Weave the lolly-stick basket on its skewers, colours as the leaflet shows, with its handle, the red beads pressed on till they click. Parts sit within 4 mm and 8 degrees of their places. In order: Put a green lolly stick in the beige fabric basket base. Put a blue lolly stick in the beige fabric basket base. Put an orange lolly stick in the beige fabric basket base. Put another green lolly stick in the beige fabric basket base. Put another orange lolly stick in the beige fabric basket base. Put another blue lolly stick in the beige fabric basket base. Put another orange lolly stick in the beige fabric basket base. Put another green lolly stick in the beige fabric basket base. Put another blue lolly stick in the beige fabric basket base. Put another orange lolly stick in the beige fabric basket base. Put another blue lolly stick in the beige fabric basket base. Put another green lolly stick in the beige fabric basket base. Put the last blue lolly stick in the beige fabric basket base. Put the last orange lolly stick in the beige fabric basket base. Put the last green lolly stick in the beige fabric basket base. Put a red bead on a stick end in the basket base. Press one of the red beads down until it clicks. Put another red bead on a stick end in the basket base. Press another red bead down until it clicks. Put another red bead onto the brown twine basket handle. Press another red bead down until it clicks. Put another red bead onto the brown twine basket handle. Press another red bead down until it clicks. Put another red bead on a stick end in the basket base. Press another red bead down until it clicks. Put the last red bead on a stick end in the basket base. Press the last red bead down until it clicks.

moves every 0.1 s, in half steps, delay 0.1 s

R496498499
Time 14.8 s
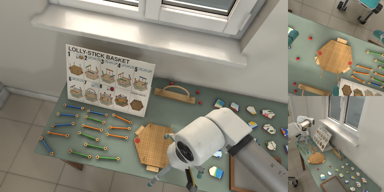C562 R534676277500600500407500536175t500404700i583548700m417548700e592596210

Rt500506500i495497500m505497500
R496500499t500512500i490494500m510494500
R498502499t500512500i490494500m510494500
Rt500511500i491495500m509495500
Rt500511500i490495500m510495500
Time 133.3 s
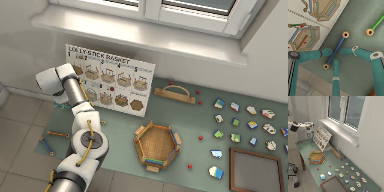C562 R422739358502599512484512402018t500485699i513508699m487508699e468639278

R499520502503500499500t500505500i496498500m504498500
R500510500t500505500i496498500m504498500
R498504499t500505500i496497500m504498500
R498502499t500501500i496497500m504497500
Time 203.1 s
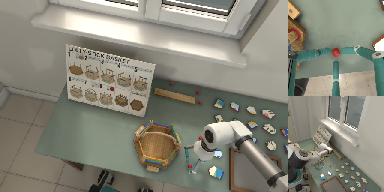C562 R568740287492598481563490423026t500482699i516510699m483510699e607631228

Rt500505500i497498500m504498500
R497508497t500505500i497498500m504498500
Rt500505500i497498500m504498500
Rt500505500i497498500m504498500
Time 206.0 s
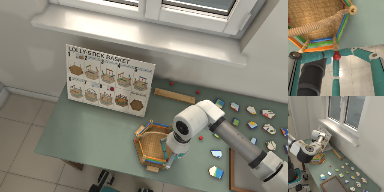C562 R537713288493598480563489423013t500490698i512507699m488507699e605630241

hold
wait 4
R498500499
R500500500
hold
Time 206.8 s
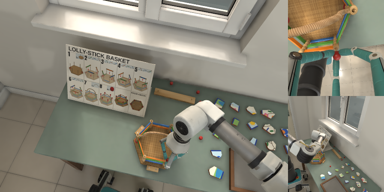C562 R537713288492598480563489423013t500490698i512507699m488507699e605630241

hold
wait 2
R496500501i485493494m516492493
R493504502
R493508502
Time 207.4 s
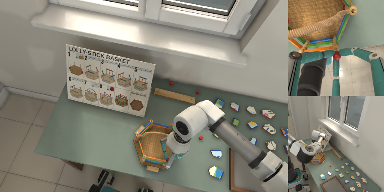C562 R537713289492598480563489423013t500490698i512507699m488507699e605630241

R495510502
R496510501
R496510499
R496510499
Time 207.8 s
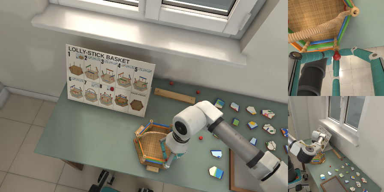C562 R537715289493598480563489423013t500490698i512507699m488507699e604631241

R498510499
hold
hold
hold
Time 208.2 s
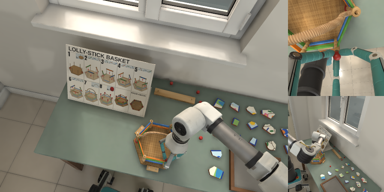C562 R537717289492598480563489423013t500490698i512507699m488507699e604632241

hold
R498500499t500504499i492497497m508496497
Rt500499500i500500501m501500500
Ri501500500m499500500
Rt500499500i501500500m499501500
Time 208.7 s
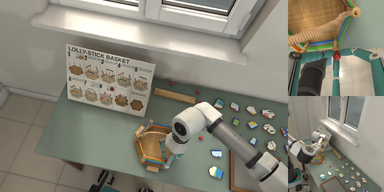C562 R537717289492598480563489423015t500489699i513508699m487508699e604632241

R496496499t500498500i502501500m499501500
R496494499503500499500t500497500i502501500m498501500
R496486492515500493500t500497500i503502500m498501500
R498480489527500488500t500495500i502501500
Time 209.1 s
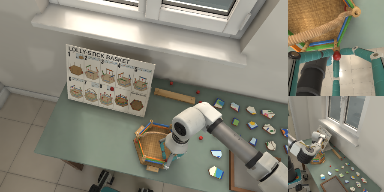C562 R537717289493598481563490423020t500486699i515509699m485509699e604632241

R496482488527500490500t500496501
Rt500497501i501500500m499500500
R497494497
R498496499503500499500t500499500
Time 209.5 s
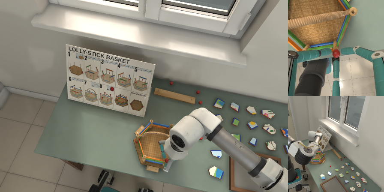C562 R537715288498600493563496422026t500481699i517510699m484510699e606630237

hold
hold
R498498499
R498496499t500505500i496498500m504498500
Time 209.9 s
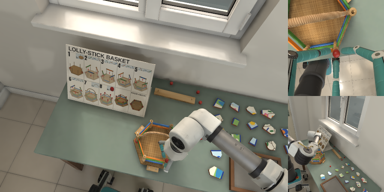C562 R537715288498600494563497422027t500480699i517510699m483510699e606630237

R498492499
R498490499t500505500i496498500m504498500
R498488499t500505500i496498500m504498500
R498488499t500505500i496498500m504498500
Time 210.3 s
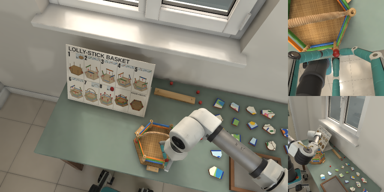C562 R537713288498600494563497422015t500487699i512507699m488507699e606629237

Rt500505500i496498500m504498500
R498492499t500505500i496498500m504498500
Rt500505500i497497500m503497500
Rt500505500i497497500m503497500
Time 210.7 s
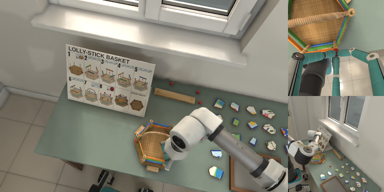C562 R537712289498600494563497422002t500494699i507504699m493504699e606629237

R496504499i496498500m504498500
R496508499i496498500m504497500
R496512499t500504499i497498499m503498499
R499514497t500509497i490494496m510494496
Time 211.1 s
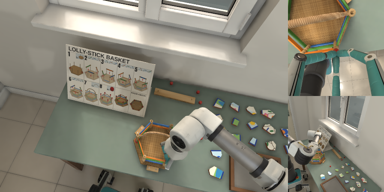C562 R537713289498600494563497422000t500495700i506504700m494504700e606629237

R499520497
R499522497
Rt500508497
hold
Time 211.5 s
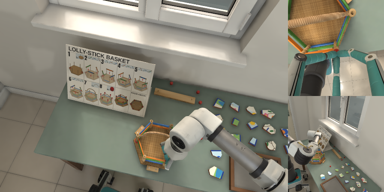C562 R537713289498600494563497422000t500496699i506505700m494505700e606629237

hold
R499508497t500506497i492493496m508493496
R500494500t500498499i499498498m501498498
R506478502t500486500i509504500m491504500
R518462504t500481501i514507501m486507501
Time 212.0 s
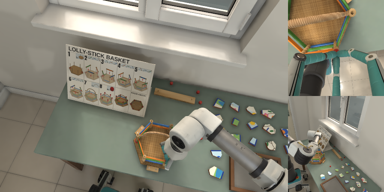C562 R537713289498600494563496422001t500494699i506504698m494504698e606629237

R548460508i513507501m487507501
R580472514e527452457
R612486525497500501500
R629494536
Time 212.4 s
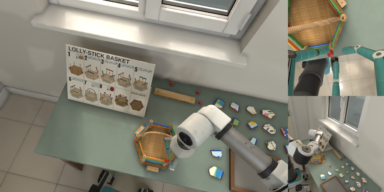C562 R546708290498600494563497422034t500477700i520512699m480512699e610623232

R633496550496500501500
R628496565497500501500
R615498585497500501500
R602502602497500501500
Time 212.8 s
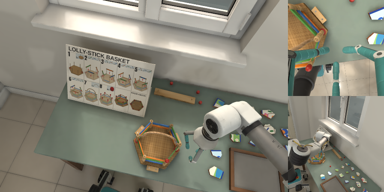C562 R567708299497600491563495422034t500477700i520512699m480512699e612619229

R587518612
R575542610498500499500
R556576589498500499500
R541604565498500499500
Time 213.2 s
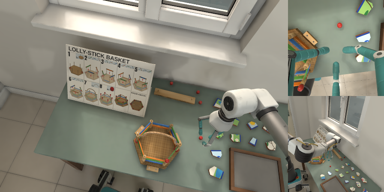C562 R582712316495599489563495422034t500477700i520512699m480512699e608623241

R524614536
R510608514
R502586501501500498500
R497562497
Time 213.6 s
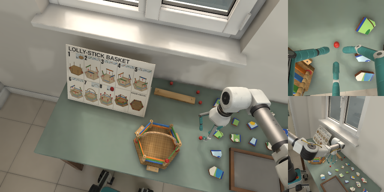C562 R586730322495599488563494422034t500477700i520512699m480512699e603630247

R497536497
hold
hold
hold
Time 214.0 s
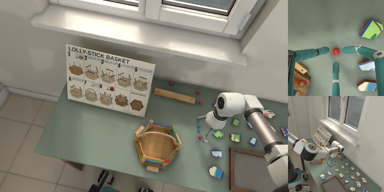C562 R586736322495599488563494422034t500477700i520512699m480512699e601632248

hold
R496514492t500503500i498499500m502499500
R495528490501500498500t500506500i496498500m504497500
R495532490i496498500
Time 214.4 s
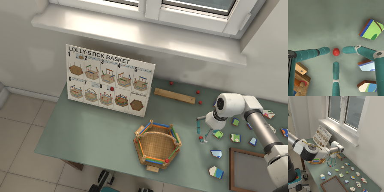C562 R586738321496599488563494422029t500480700i518511699m482511699e601633248

R496526492t500506500i496498500m504498500
R497514497t500506500i496497500m504498500
R497508497t500506500i496497500m504498500
Rt500506500i496498500m504498500
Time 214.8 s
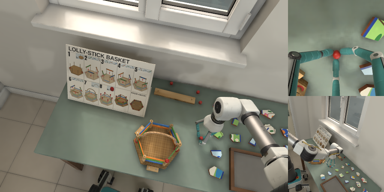C562 R586742321496599488563493422017t500488700i514508699m486508700e600634248

Rt500501500i499500500m504498500
Rt500504498i495497498m505497498
Rt500508497i489493496m510494496
R498498499t500509496i488493495m511493495
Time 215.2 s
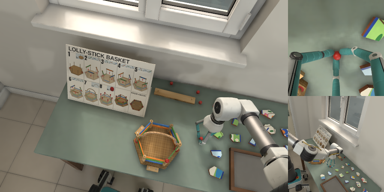C562 R586742321496599488563493422014t500489699i513507699m488507699e600634248

Rt500508497m510494496
hold
Ri490493496
R497488501m511495496
